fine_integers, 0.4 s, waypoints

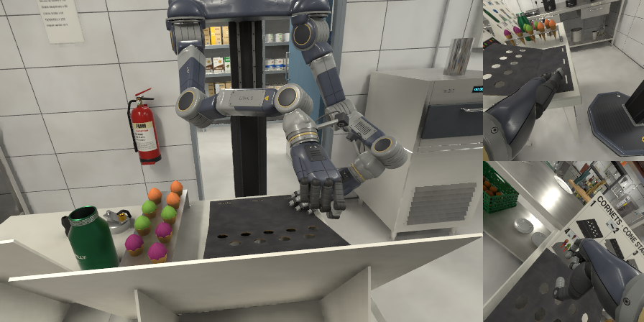R 646 79 126, 13 -2 -99, 98 15 13, 28, tips 16 17 106, 16 76 107, 6 44 74, -10 40 66, -21 39 60. L 398 168 -3, -42 -16 -89, -25 97 -6, 28, tips 55 -104 74, 26 -141 100, 5 -154 102, -17 -144 98, -40 -122 85. Base. Camera 1067 -94 434, -91 4 -40, 7 100 -4
64552,7897,12560,19754,22933,1066,2761,1646,1742,10638,1630,7648,10725,606,4359,7425,-982,4044,6605,-2139,3869,5978,39760,16789,-280,3204,-26621,1577,2826,5519,-10399,7421,2618,-14100,10019,454,-15350,10179,-1723,-14434,9776,-3950,-12232,8539,0,0,0

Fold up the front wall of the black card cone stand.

66871,9085,14222,22011,22393,42,2833,1607,1655,10622,1627,7728,10724,607,4366,7392,-989,4023,6529,-2096,3919,5941,39523,16892,-617,3275,-26471,1156,2895,5568,-10375,7411,2688,-14298,9766,481,-15293,10214,-1979,-13834,10377,-3992,-11980,8718,-3,6,1
